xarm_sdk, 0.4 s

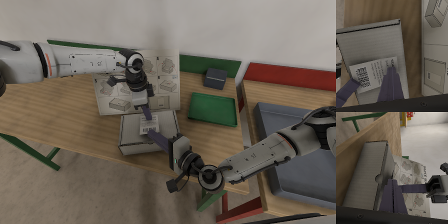R 447 9 104, 78 58 -23, 28 0 96, 0. L 544 17 93, 0 -11 -99, 100 -1 0, 0. Base. Head -8 48. Camera 147 -11 556, 66 -9 -74, -14 -99 0
right.set_servo_cartesian([447.4, 9.2, 104.2, 103.4, -9.1, 124.2])
right.set_gripper_position(1)
left.set_servo_cartesian([544.0, 17.0, 93.2, 179.7, 6.0, 89.5])
left.set_gripper_position(0)
base.move(0.0, 0.0, 0.0)
head.move(-8.0, 48.0)

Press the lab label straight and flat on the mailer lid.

right.set_servo_cartesian([447.4, 9.3, 105.0, 103.5, -9.2, 124.2])
right.set_gripper_position(94)
left.set_servo_cartesian([544.0, 17.3, 86.8, 179.8, 6.2, 89.4])
left.set_gripper_position(3)
base.move(0.1, -0.1, 0.0)
head.move(-8.1, 48.1)
